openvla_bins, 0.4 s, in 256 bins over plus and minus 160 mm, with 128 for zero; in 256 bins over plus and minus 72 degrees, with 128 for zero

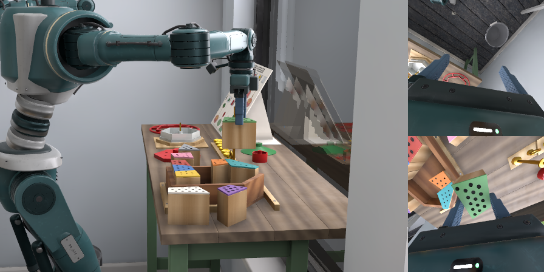R 99 -48 1667, 0 98 19, 17 -19 97, 58. L -430 -264 2274, -1 98 20, -50 -18 85, 110. Base. Camera 1305, 1 -98 -20

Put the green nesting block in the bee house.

85 131 80 128 195 141 97 128 128 128 128 128 128 255 128 128 128
